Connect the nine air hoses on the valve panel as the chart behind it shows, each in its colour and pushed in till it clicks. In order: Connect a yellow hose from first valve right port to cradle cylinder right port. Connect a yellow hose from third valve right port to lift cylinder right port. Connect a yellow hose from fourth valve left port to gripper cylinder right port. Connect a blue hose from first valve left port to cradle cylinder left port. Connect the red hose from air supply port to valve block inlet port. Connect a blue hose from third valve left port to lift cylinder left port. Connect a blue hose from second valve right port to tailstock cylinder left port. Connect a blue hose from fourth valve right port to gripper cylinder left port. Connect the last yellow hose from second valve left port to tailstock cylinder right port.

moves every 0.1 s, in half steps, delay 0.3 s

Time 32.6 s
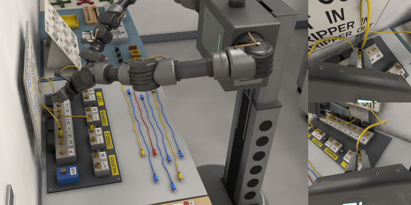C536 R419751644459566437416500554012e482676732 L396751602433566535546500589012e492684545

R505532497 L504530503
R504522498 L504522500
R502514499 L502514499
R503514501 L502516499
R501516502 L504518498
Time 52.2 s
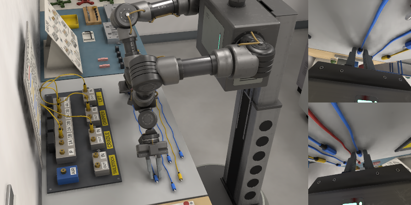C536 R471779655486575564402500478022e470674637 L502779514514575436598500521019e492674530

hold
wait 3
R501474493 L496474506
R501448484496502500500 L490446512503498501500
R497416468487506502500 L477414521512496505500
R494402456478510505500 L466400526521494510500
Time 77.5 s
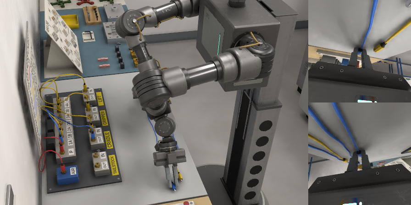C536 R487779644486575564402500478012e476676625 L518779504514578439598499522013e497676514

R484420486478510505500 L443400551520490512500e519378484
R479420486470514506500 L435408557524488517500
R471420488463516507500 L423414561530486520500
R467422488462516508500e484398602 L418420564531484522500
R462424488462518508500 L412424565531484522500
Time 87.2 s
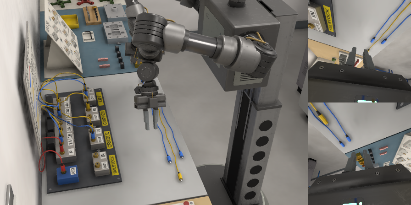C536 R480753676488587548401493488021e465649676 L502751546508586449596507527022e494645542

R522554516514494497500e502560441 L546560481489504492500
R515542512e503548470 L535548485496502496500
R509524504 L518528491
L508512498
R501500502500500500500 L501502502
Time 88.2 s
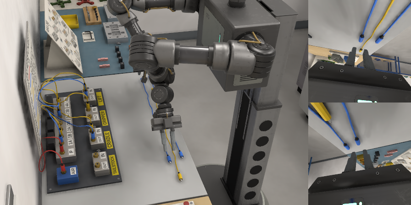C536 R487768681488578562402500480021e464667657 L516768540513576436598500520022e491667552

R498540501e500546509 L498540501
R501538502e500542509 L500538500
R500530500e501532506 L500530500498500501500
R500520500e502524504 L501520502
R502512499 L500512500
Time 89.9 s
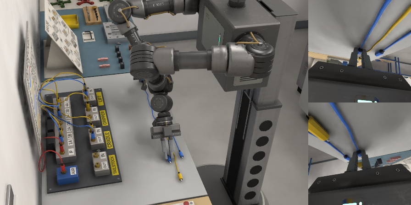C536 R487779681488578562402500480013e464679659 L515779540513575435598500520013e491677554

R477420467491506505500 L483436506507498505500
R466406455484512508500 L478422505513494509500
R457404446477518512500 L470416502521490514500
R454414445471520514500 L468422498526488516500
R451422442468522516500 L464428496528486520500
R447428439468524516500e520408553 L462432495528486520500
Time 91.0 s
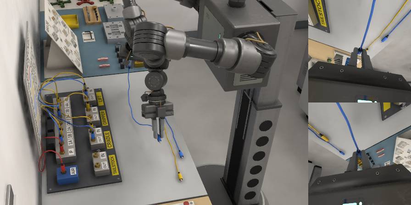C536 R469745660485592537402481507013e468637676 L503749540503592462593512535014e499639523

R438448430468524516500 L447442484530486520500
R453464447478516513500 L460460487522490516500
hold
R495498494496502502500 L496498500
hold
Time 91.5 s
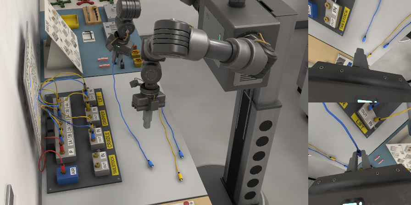C536 R455732644476596515409473532013e472630683 L491734537490598485586516549000e514629500

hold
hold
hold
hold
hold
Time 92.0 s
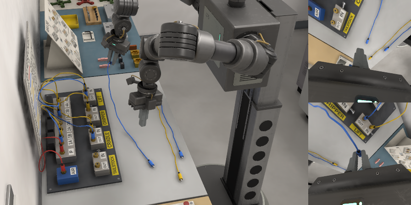C536 R453731642475596513410472535013e472630683 L489733537489598487585516550000e515629499

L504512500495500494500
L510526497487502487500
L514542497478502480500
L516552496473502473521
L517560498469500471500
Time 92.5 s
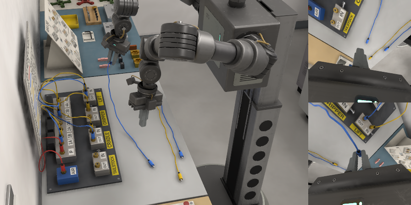C536 R454731642475596513410472535013e472630683 L490734536491598485585515550000e512630502

L517564498468500471500
L518570495468500471500
L518574495468500471500
L517576494471498474500
L515574495473498478500
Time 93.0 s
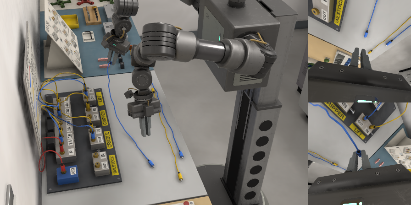C536 R453731642475596513410472535013e472630683 L494748536512592463588507546021e498643523

L514568493478498482500e479578569
L513554494483500488500e488562555
L507532496490500494500e494540528
L504514498e497516508
hold
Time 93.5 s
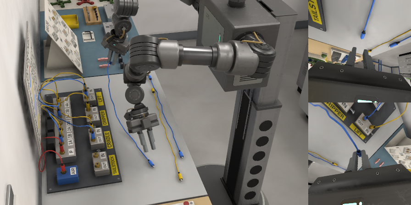C536 R453731642475596513410472535013e471630683 L497765534529578444588500547021e491663541

hold
hold
L498512501
L498528501
L500540500499498498500
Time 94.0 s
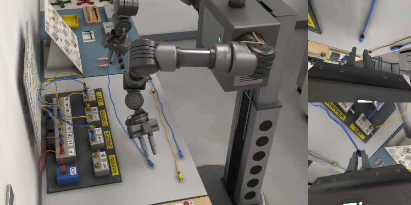C536 R453731642475596513410472535013e472630683 L498768534530576442588500547021e491666542

L500540500
L500534500
L500524500
L500516500
L500510500
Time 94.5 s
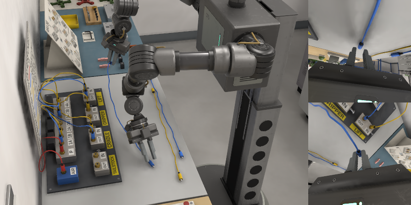C536 R453731642475596513410472535013e472630683 L498776534532575442588500548021e491673544

hold
L500502500
L500500500500500500479
hold
hold
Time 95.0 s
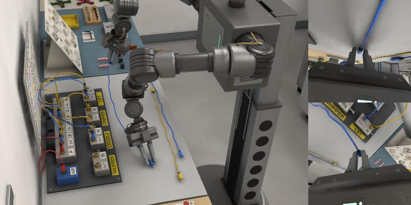C536 R453731642475596513410472535013e472630683 L498778534531575442588500547021e491675544

hold
hold
hold
R492490484 L497474504501500502500
R480480465498502501500 L492448506504498504500
R466472446491506505500 L484420508513496512500
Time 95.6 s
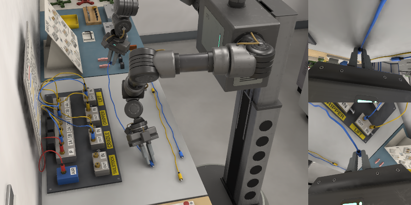C536 R453731642475596513410472535013e472630683 L498778534531575442588500547012e491675544

R458472438484510508500 L480410505521492519500
R453474438479514513500 L475408504528490524500
R452478446478516513500 L471414501530488528500
R453482447478516513500 L468420498531488527500
R453484447477516512500 L466422495530490528500
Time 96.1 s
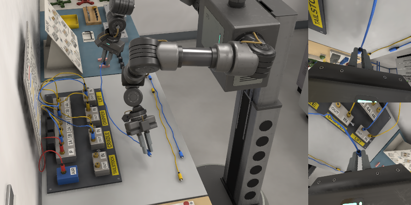C536 R445726631472596507414472542013e472629678 L494761535524585453586504551012e493656532

R452486446475516513500 L462424492530490528500e559426403
R452488446475516513500 L460428491531490529500e565436407
R452492448476516514500 L456430489532490529500
R452496448478518513500 L453430488532490529500
R452496448478518513500e493516481 L452434484530490528500
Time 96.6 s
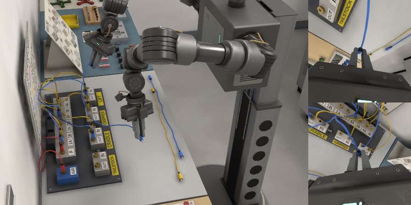C536 R434722618462592493424473559013e470632677 L485743534506597477579509560012e505637509

R451500447477516512500e491520478 L446436482531488529500
R452504448476516514500 L443442480531488529500
R452508448476516514500 L437446478531490529500
R452514448476516514500 L432454476531490529500
R450518449477516512500 L428464473531490529500
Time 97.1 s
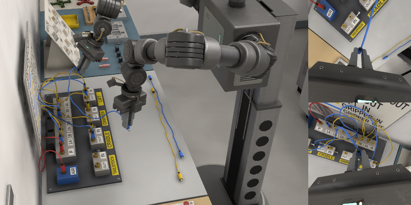C536 R422722606451586483436478574013e468637672 L473727530484599502571510569012e522631488

R452524453477516512500 L427486470531490529500
R455532455476516514500 L426508468531490529500e535560449
R459540458476516514500 L435538473531490529500e529576452
R462548461476516514500 L446558478531488529500e529590452
R468556467477518512500 L460576482531488531500e530606453
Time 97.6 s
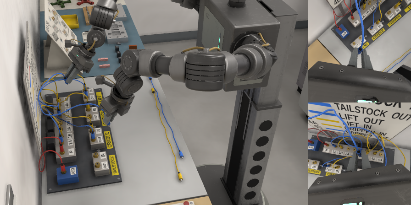C536 R410726594440576475449487585013e465648666 L456720524460589524563508577012e533640474

R475566472479516513500 L471586488531490529500e531610460
R481574480485512510500 L484594490525492523500e518600478
R486574485490506507500e499564480 L491594496517494516500
R492566493495502503500e499550485 L496584500
R495550498e503532487 L497564504
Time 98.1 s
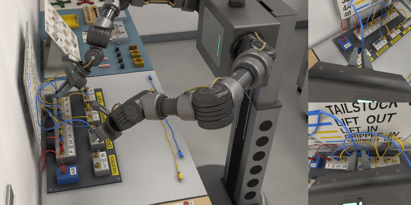C536 R403739587430565471460498592013e464660661 L447735520441571538556502583012e538658466

R501534502 L502542504
hold
hold
hold
hold
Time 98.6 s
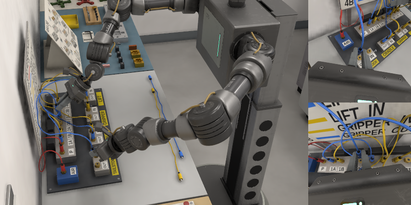C536 R401751585428563470462500593013e464672658 L446751519437566540554500584012e537672466

hold
R504524496 L506522508502500504500
R509546491 L513544513504500507500
R512556492 L515556512
R506546495 L508546507504500503500
R504532498 L503532505
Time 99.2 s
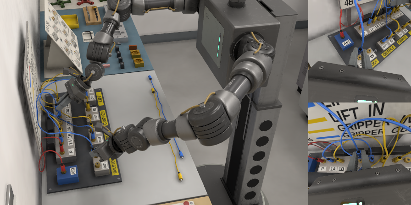C536 R402753585428563471462500592013e464675656 L447753520436565541554500584012e537675466

R502524499 L502522504501500502500
R500516500 L501514502
R503518501 L502514499
R502520499 L502518499
R502522499 L502522499
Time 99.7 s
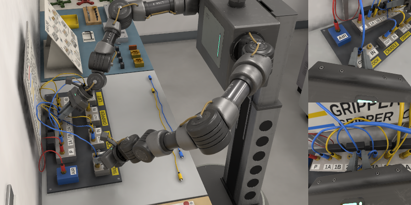C536 R403762584428562471462500593013e465680655 L448762522434562542554500584012e537681466

R502526499 L502526499
R501524502 L501530497
R501526502 L501534497
R501528502 L501538497
R501532502 L501542497
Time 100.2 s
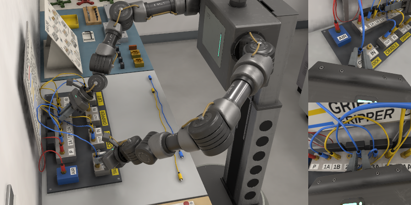C536 R403763583427561470462500593013e465682654 L448762522432560543554501584012e538682466

R500534500 L501546497
R500534500
hold
hold
R501518502 L502522499
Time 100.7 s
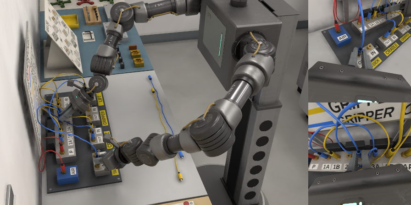C536 R403764583426560470462500593013e465683654 L448762522431559543554501584013e538684466

R500504500 L502504499
R501490502 L500488500
R501474502 L499470503
R500454504 L496452500
R497438508 L494448496
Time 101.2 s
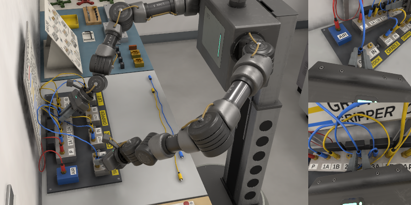C536 R403764583428563471462500593013e465681655 L448763522435563542554500584013e538682466

R492446511 L488454490
R487458509e495466512 L485464488
R489476505e496478506 L488478490
Re498490501
hold
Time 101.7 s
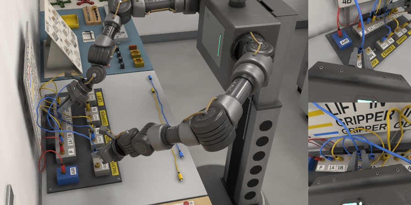C536 R402752585428563470462500593013e464673658 L446752520434563542554500584013e539676465

hold
hold
R504522496 L505526506
R509544491 L513548512
R511554490 L515560512
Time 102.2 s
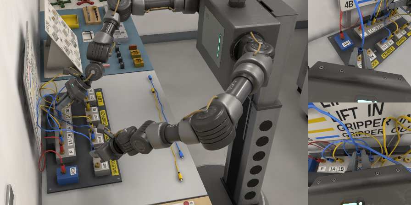C536 R401751585428563471462500593013e464672658 L446751520434563542554500584013e539675464

R505544493 L510548506
R503528496 L506534504
R504516498 L504522503
R506504499 L501514502
R512502501 L500514500
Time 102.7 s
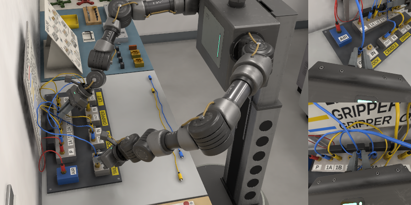C536 R403761583428563471462500593013e465679655 L448762521434563542554500584013e538682466

R513502500 L500516500
R511502499 L500518500
R499500498 L500522500
R488496499 L500522500
R485498501 L500526500
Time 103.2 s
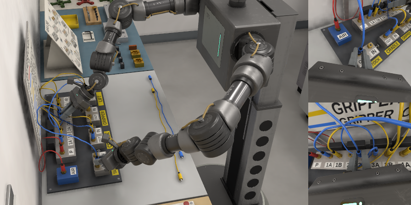C536 R405761583428563470462500592013e465680655 L448763522434562542554500584013e538683466

R487502500 L500528500e488506508
R491510500 L500530500e487506509
R496514500 L502526499
R500518500 L502528499
R497518499
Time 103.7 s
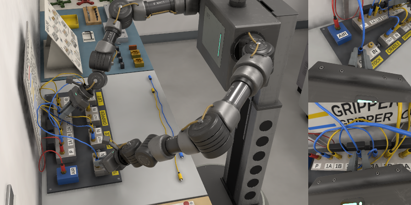C536 R403761583428563470462500593013e465680655 L448765522433561543554500584013e538684466

R496516497
R497520499
R497522499
R500526500
R500526500
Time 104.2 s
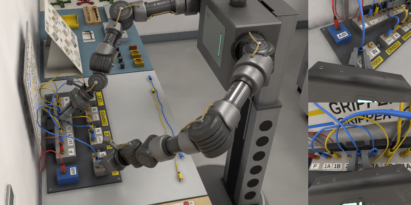C536 R403762584427562470462500593013e465681655 L448765522432560543554501584013e537685467

R500528500
R500530500
R500532500
hold
R500532500
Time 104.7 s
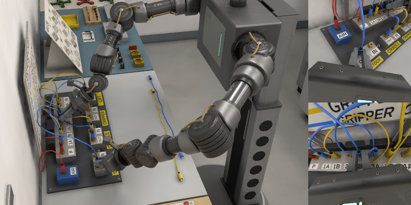C536 R403763583426561470462500593013e465683655 L448765522432560542554501584013e537685467

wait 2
R500518500 L500516500
R500504500 L500504500
R501490502e496476502 L500502500
R501474502
R499454503
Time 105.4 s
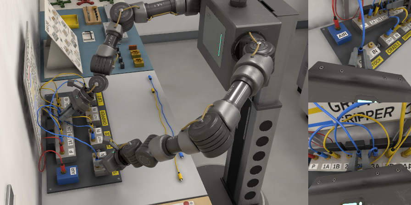C536 R403764583427561470462500593013e465683655 L448765522433561542554501584013e537685467

R496444506
R488448508
R488460511
R490476507
hold
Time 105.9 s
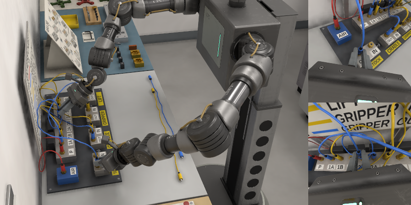C536 R403754584428563471462500592013e464674657 L448765522434562542554500584013e537683466

hold
hold
R504524494501500497500
R508544489
R510554488503500496500
R506544495501500497500
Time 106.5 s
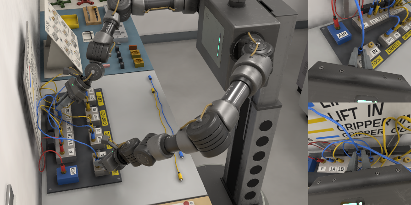C536 R401751585428563471462500593013e464673658 L448765522434562542554500584013e537683466

R504530496
R504516498
R506506499
R509502500
R513500500
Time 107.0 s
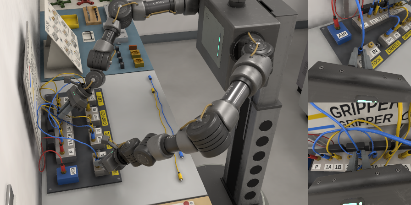C536 R403761583430565471462500593013e465679655 L448765522434562542554500584013e537683466

R513500498
R502496499
R491494500
R487496500
R489500501
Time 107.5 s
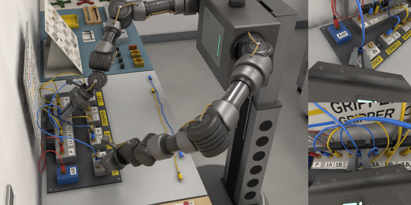C536 R405761583430565471462500592013e465679655 L448765522434562542554500584013e537683466

R494508501
R498512501
R501516502
R503514501
R500516500
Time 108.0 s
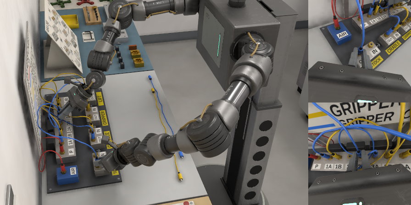C536 R403762583430565471462500592013e465680655 L448765522434562542554500584013e537683466

R500516500
R500518500
R500522500
R500524500
R500526500
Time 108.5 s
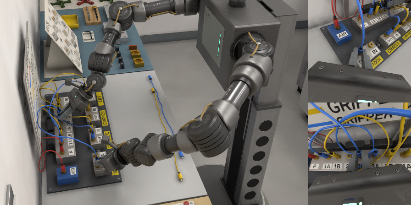C536 R403763583429564471462500593013e465681655 L448765522434562542554501584013e537683467

R500530500
R500532500
R500530500
Re504508489
hold
